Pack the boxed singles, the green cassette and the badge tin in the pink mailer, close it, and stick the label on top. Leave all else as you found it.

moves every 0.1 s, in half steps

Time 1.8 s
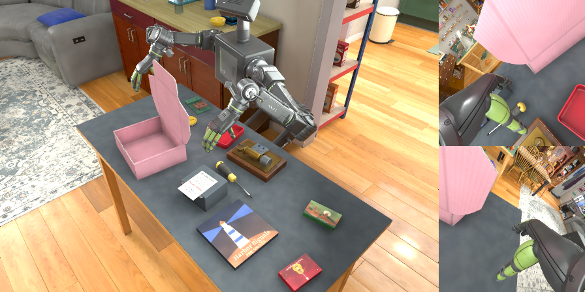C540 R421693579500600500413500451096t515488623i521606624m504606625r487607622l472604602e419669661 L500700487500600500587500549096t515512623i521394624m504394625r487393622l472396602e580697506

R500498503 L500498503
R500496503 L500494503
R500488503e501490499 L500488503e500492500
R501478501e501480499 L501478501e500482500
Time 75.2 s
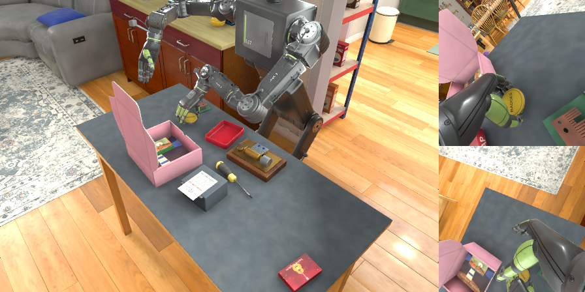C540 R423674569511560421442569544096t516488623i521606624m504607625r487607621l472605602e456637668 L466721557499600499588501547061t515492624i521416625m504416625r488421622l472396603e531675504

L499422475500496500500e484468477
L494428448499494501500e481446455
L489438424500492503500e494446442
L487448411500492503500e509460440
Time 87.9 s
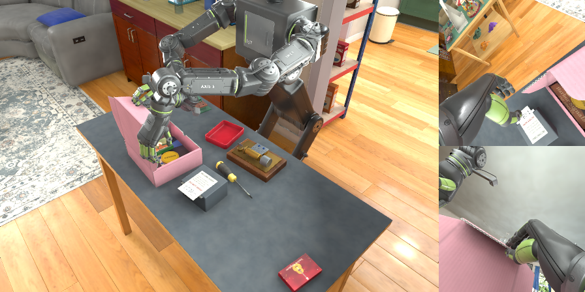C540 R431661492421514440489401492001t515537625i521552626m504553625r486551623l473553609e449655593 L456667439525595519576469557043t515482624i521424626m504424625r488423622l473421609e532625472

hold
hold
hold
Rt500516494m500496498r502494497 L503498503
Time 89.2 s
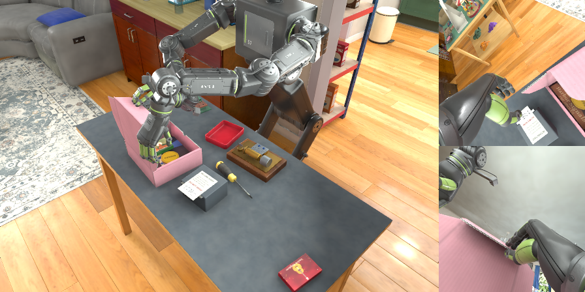C540 R431662492421515441488401491006t515533625i521554627m504555625r487553622l473554609e450656593 L456668439525595519576469557043t515482624i521424626m504424625r488423622l473421609e532625472

Rt500487499i499517499m500516501r500521500l500515500
Rt500478499i500525497m500521500r501520499l499520500
R501500501501500499500t500486500i499523495r501512499l500513501
Rt500495500i500518494m501511499r500507499l500510500
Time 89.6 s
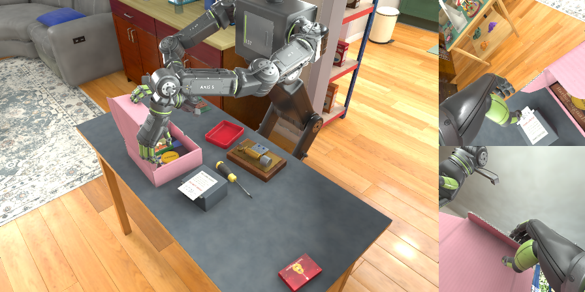C540 R431664492421516441487401490046t515516624i520578625m503575625r488574622l473574610e450656593 L456668439525595519576469557043t515482624i521424626m504424625r488423622l473421609e533625472

Ri500502500m501506500r500504499
Ri501494502m500500501
R512494511t500501500i501492503m500497501
R525488520i500495501m500496500r500499500
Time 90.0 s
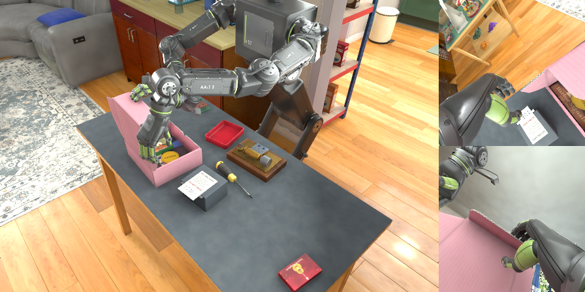C540 R432663493421517441487401490047t515517624i521579625m504579625r487579621l473578609e449656594 L456668439525595519576469557043t515482624i521424626m504424625r488423622l473421609e533625472

R538484530i500497501m500497500r500499500
R547480538i500497500m500497500r500499500e492496517
R542476552505500491500e484488532
R526476566513500480500i500499500m500499500e478482550
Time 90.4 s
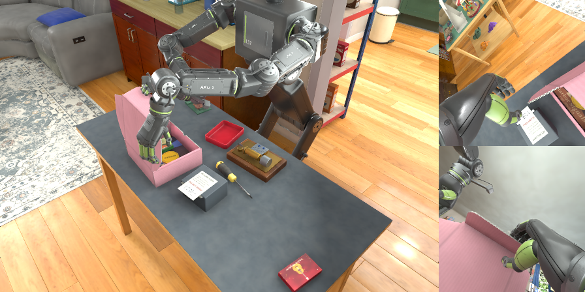C540 R440660501422520441484402488043t515517624i521576625m504576626r488577621l473579609e447656599 L456668439525595519576469557043t515482624i521424626m504424625r488423622l473421609e533625472

R494486571524500468500e473472570
R464498568531500458500i500501500m500501500e470460582
R450504560535500453500e473450579
R448506550536500452500e477444572
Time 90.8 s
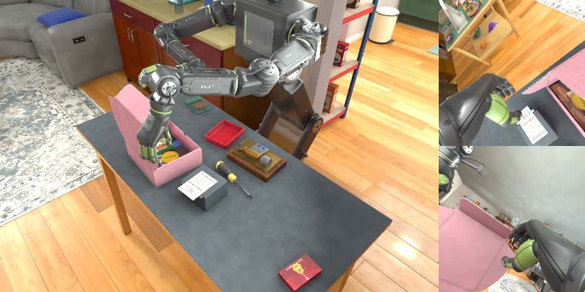C540 R435660515433554449457416468044t515517624i521576625m504576626r488577621l473579609e441647615 L456668439525595519576469557043t515482624i521424626m504424625r488423622l473421609e533625472

R448506542538500450500e484440556
R450506536538500450500
R450506530539500449500
R449506526538502450500
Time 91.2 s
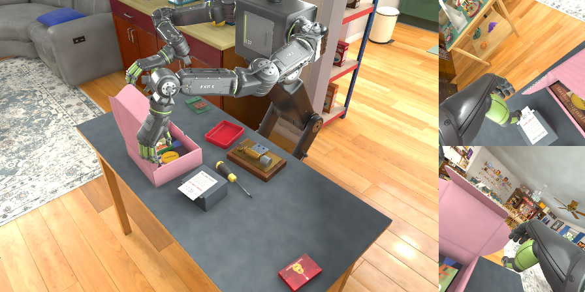C540 R424664524459586469431449448044t515517624i521576625m504577626r488577621l473579609e438635626 L456668439525595519576469557043t515482624i521424626m504424625r488423622l473421609e532625472

R446506520538502450500
R447508516536500449500
R448508512536500449500
R448508512536500452500
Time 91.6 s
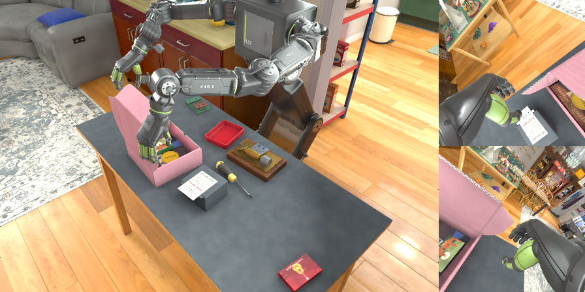C540 R413666529495600496420494440044t515517624i521576625m504577626r488577621l473579609e437627623 L455668439525595519576469557043t515482624i521424626m504424625r488423622l473421609e533625472

R451508503534500458500
R453508495528500464500
R454508488523500469500
R452504469514500483500
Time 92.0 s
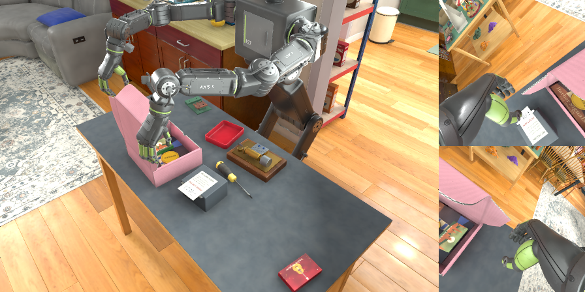C540 R404668528524595517424530442044t515517624i521576625m504577626r488577621l473579609e438623606 L455668439525595519576469557043t515482624i521424626m504424625r488423622l473421609e533625472

R453502454507500493500
R463502458
R475500471
R487500488
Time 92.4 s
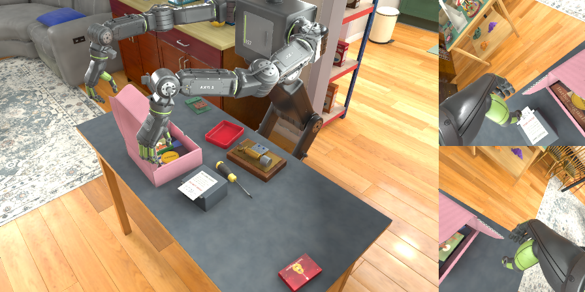C540 R395668519528594520426535443044t515517624i521576625m504577626r488577621l473579609e445621586 L455668439525595519576469557043t515482624i521424626m504424625r488423622l473421609e533625472

hold
hold
hold
R503498503
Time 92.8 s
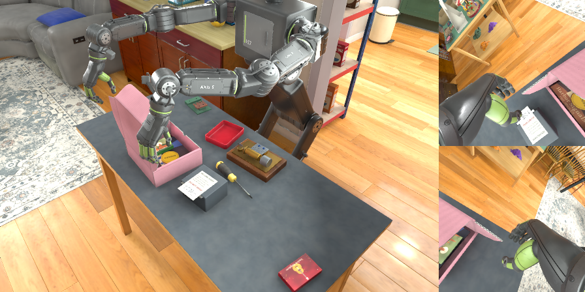C540 R395669519527594520425534443044t515517624i521576625m504577626r488577621l473579609e445621585 L456668439525595519576469557043t515482624i521424626m504424625r488423622l473421609e533625472

Rt500501500i500499500m500498500 Lt500499500i500502499m500501500r500501500
R510498495t500505500i500495500m500494500r500496500l500496500 L499500510t500495500i500506499m500504500r500505500l500504500
R518498487500500503500 L491502522i500505500
R527500476499500504500t500505500i500495500m500494500r500496500 L484506532i500504500m500504500r500505500l500504500
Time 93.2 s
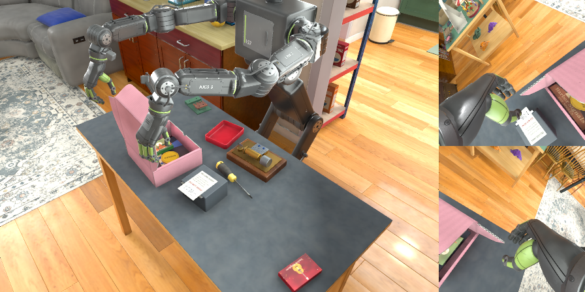C540 R396669517527594520425533443036t515521624i521573625m504572626r488574621l473576609e445621584 L454668441525595519576469557036t515479624i521429625m504427625r488427622l473424609e532625472

R532502472497500503500t500504500i500495500m500494500r500496500l500496500 L479508538499500499500t500497500i500504500m500504500r500505500l500504500
R530500471497500503500t500504500i500495500m500494500r500496500e509498481 L480508536t500497500i500505500m500504500r500505500l500504500e481500521
R526498475t500504500i500495500m500494500r500496500l500496500e508494480 L483506530t500497500m500504500r500505500l500505500e481502521
R519498485t500504500i500495500m500494500r500496500l500496500 L489502520499498501500t500497500i500504500m500504500r500505500l500505500e486500515
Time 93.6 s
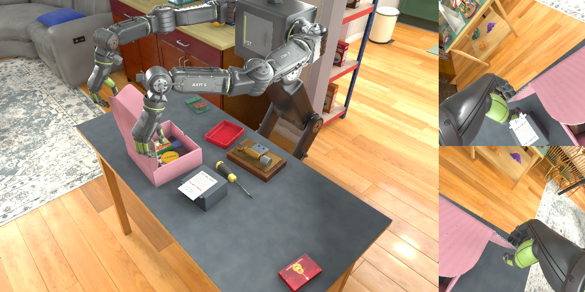C540 R401669511524595519424531443025t515526624i521567625m504564626r488569621l473571609e446621582 L449670447525595518576469557027t515475624i521434625m504432625r488433622l473429609e529626475

R511498494t500504500i500495500m500494500r500496500l500495500 L498500511t500497500i500505500m500504500r500505500l500505500e489500509
Rt499505500i500495500m500494500r500496500l500495500 L504500504500500500500t500497500m500504500r500505500l500505500
Rt499505500i500495500m500494500r500496500l500495500 Lt500496500i500505500m500504500r500505500l500505500
Rt500505500i500494500m500494500r500496500l500495500 Li500505500m500504500r500505500l500505500
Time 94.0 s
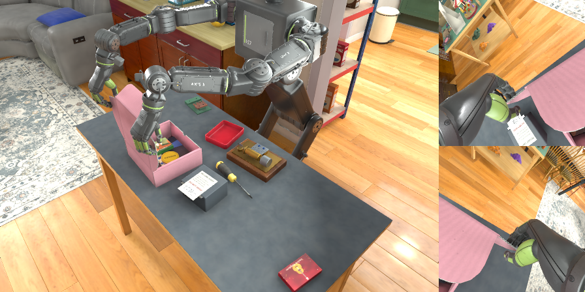C540 R402669509525595519424531443014t515530625i521561626m504558626r488565621l473566609e447621581 L449671449525595518576469558020t515472624i521439625m504436625r488439622l472435609e528627476

R504496504499500501500t500505500i500494500m500494499r500496500l499494500 Lt499496500i500505500m500504500r500505500l500505500
Rt500505500i500494500m500495499r500496500l499495500 Lt499496500i500505500m500504500r500505500l500506500
Rt500505500i500494500r500496500l500494500 Lt500496500i500505500m500504500r500505500l500506500
Rt500502499i500498499m500498499r500493500l500491500 Lt500496500i500505500m500504500r500505500l500506500
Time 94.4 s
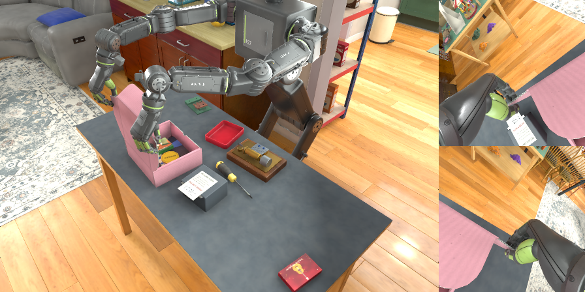C540 R402669509524595519424530443003t515536625i521553626m504553626r488559621l472558610e446621582 L449671449525595518576469558008t515467624i521445626m504442625r488446622l472443609e528627476

Rt501508497i500496498m500497498r500488500l500491500 Lt500496500i500500499m500505500
Rt501514494i499494496m500495497 Lt500496500i500499499m500505500
Rt502517494i499492497m500494497 Lt500495500m500505500
Ri499492497 Lt500499500m500499500r500501500l500501500
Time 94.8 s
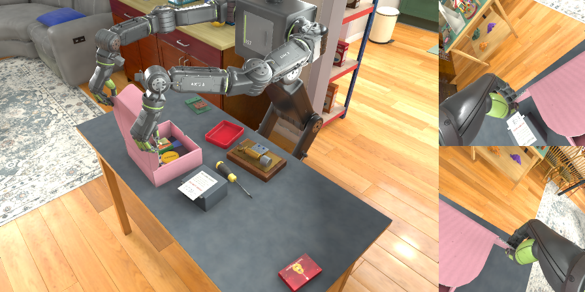C540 R402669509524595519424530443000t515538624i521553625m503553625r488548621l472550610e446621582 L449671448525595518576469558002t515463625i521445625m504447626r488449622l472447609e528627476

Lt501494498i500504499m500501499l500502500
Rt501514495 Lt501488496i499507498m500504498r500501500
R504496504m501493497 L507498504t502484494i499509497m500506497
hold
